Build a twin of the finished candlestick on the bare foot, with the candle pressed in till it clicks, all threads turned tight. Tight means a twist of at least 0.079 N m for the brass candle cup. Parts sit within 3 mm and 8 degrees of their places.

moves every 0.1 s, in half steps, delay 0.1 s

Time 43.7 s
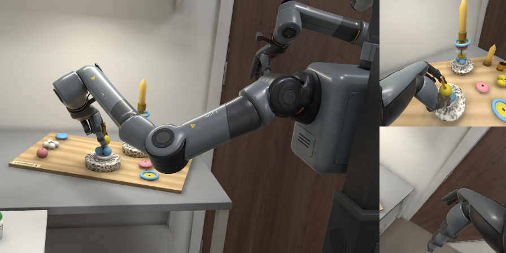C518 R569577619501600500478500598096t517487622i529606623m506607625r482607621e663536607 L446625570541591502519494402017t517478623i525434625m506455563r486457557e497597490

L500500500
hold
Lt502491499i499510498
Lt501497499i500503499
Lt500501500i500499500
L499498498t500501500i500499500
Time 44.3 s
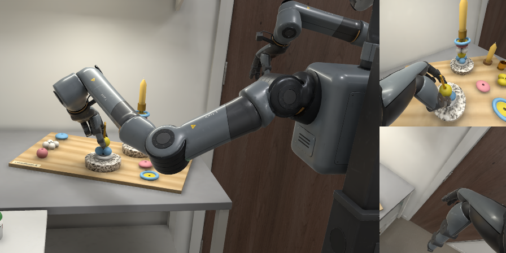C518 R569577619501600500478500598096t517487622i529606623m506607625r482607621e663536607 L446626570541591502519494402017t517478623i525434625m506455563r486457557e497597490

Lt500502500i500498500
Lt500502500i500498500
L498498499t500505500i500493499m500500502r500501501
L488488495500496500500t500510500i501488499m500500506r500501505
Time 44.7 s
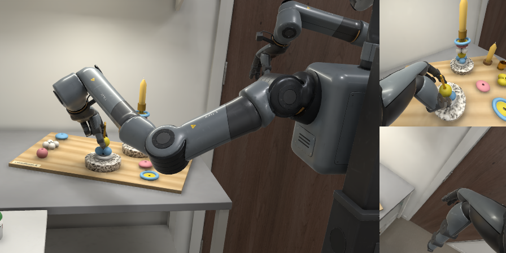C518 R569577619501600500478500598096t517487622i529606623m506607625r482607621e663536607 L446626570541591502519494402021t517481623i526431625m506455563r486458557e497597490

L475480493500488500500t500508501i501490500m500502507r500502506
L448482484500472500500t500504500m500501507r500502506e493482496
L421490479500456500500m500500505r500501505
L412500481500448500500t500499500m500499504
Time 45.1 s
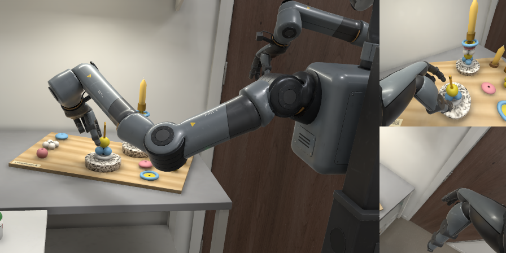C518 R569577619501600500478500598096t517487622i529606623m506607625r482607621e663536607 L439623568540591507530494405034t517489624i527420625m506457570r487460563e496595489

L412508492500446500500
L419514506501446502500r500500501
L425516521499446502500m500500501
L434520538498446501500
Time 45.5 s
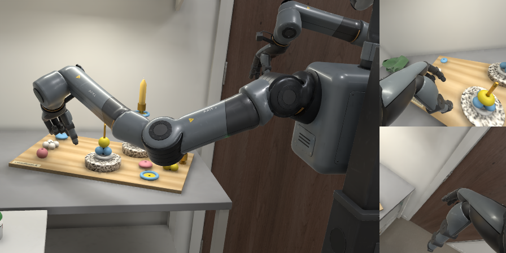C518 R569577619501600500478500598096t517487622i529606623m506607625r482607621e663536607 L420624567535591523564494424034t517488624i527420625m506456574r487460566e495593492

L440522552499446502500
L448526565499448502500
L455528575499448502500
L467526574499452502500
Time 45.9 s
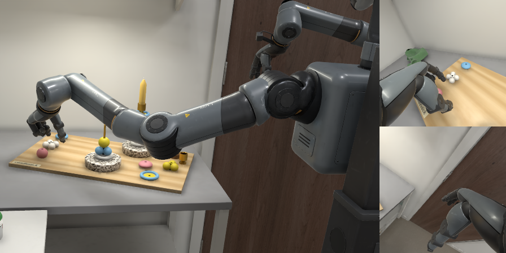C518 R569577619501600500478500598096t517487622i529606623m506607625r482607621e663536607 L405629579522591534591493459034t517488624i527420625m506456575r487460566e493593506

L477524567501460502500
L487520549501476502500
L492514531501488502500
L496508516
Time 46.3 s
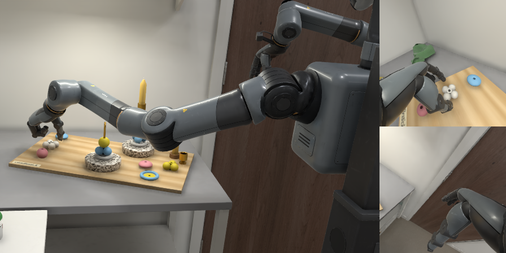C518 R569577620501600500478500598096t517487622i529606623m506607625r482607621e663536607 L400634592513591539598494482034t517488624i527420625m506456575r487460566e493593518

hold
hold
hold
L502510499499494502500
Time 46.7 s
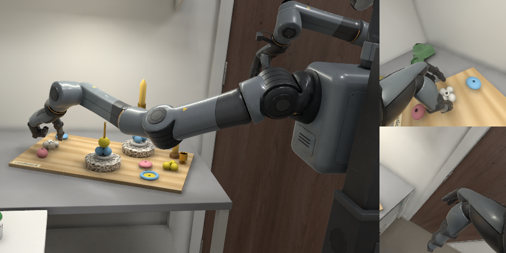C518 R569577619501600500478500598096t517487622i529606623m506607625r482607621e663536607 L399634593512591539598494484034t517488624i527420625m506456575r487460566e493593519

L501520498499490502500
L501526498500492500500
L499526498
L500522500
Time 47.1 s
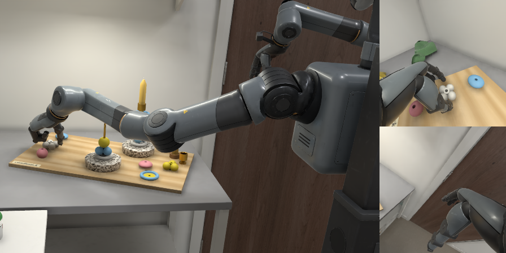C518 R569577619501600500478500598096t517487622i529606623m506607625r482607621e663536607 L399640592509591539599494489034t517488624i527420625m506456575r487460566e495596519

L501514502
hold
hold
hold
Lt500498500i500503500
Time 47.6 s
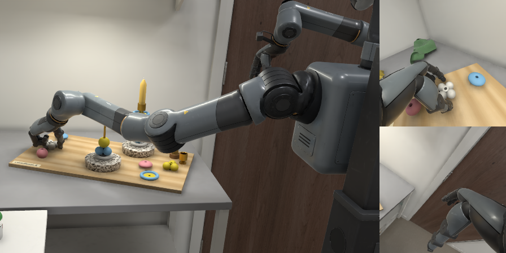C518 R569577619501600500478500598096t517487622i529606623m506607625r482607621e663536607 L399641592509591540599495489034t517488624i527420625m506456575r487460566e495596520

Lt500495500i499505500
hold
Lt500496500i499505500
Lt500496500i499505500
Li499505500
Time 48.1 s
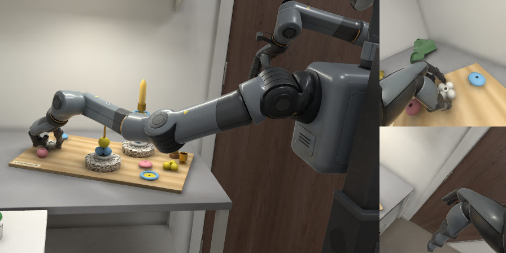C518 R569577619501600500478500598096t517487622i529606623m506607625r482607621e663536607 L399641592509591540599495489026t517482624i526424625m506456575r487460566e495596520

Lt500496500i499506500
Lt500496500i499506500
Lt500496500i499506500
Lt500499500i499507500
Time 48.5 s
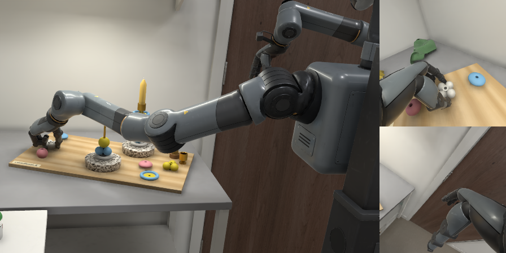C518 R569577619501600500478500598096t517487622i529606623m506607625r482607621e663536607 L399641592509591540599495489021t517479624i526428626m506456575r487460566e495596520

Lt500497499i499506498
Lt500493498i499510497m500500498r500499498
Lt501487497i499512496m500500497r500500497
hold
L501498498i499510498m500500497r500500497
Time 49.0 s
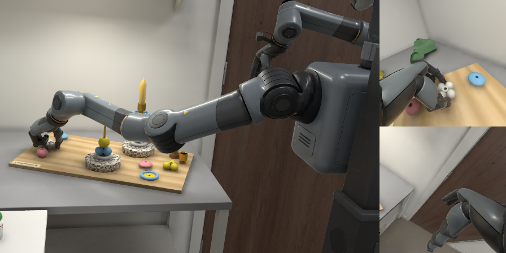C518 R569577619501600500478500598096t517487622i529606623m506607625r482607621e663536607 L399641592509591539599495489019t516479623i525431625m506456573r487460564e495596520

L505484496500504500500m500500497r500500497
L512462492500510500500t502492499i500507499m500500497r500500497
L532438481501526502500t502495500i500504499m500500497r500500497
L552422471502544499500i499505499m500500497
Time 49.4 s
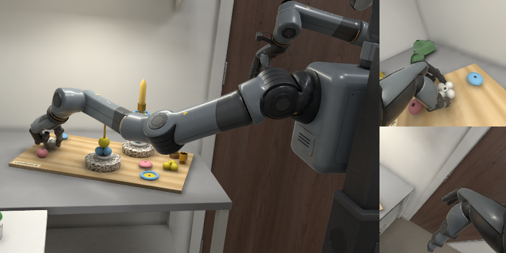C518 R569577620501600500478500598096t517487622i529606623m506607625r482607621e663536607 L402636591512592539598495483019t516478623i526431625m506456569r487460561e494596512

L562420468502554499500t502493499i500507498m500500497r500499498
L564424469502556499500t501491498i499508498m500500497
L566432469499556498500t501490498i499509498r500499498
L568436468499558498500t501489498i499510498m500499498
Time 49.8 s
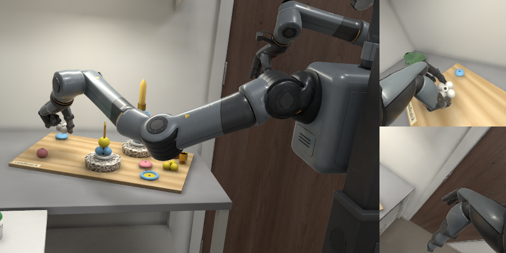C518 R569577619501600500478500597096t517487622i529606623m506607625r482607621e663536607 L416620584525592532585495447019t516479623i526431625m506456565r487459558e493593498

L566442469501556498500t502488498i499511498r500499499e497478468
L566446469501556498500r500499499
L568450468499556498500i499511497m500500499r500499499
L566456469499554498500
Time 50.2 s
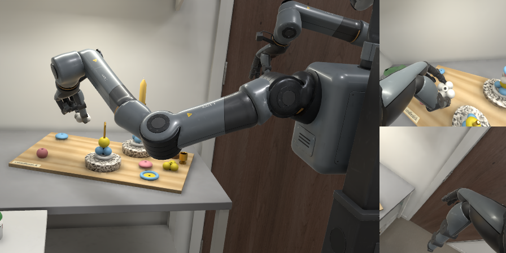C518 R569577619501600500478500598096t517487622i529606623m506607625r482607621e663536607 L429609578535592520560495420019t516478623i526431625m506455564r487458557e493590493

L557468473501548498500
L546480479501540498500
L535494484499532498500
L524504489499522498500
